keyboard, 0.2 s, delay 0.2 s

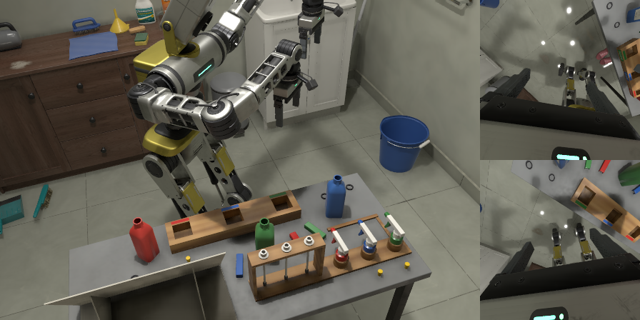R 102 782 1083, 0 100 0, -50 0 -87, 110. L 200 698 1343, 0 100 0, -50 0 -87, 110. Base. Camera 1101, -4 67 74, 100 6 0

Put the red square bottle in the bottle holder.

B 17 -1 -6.6
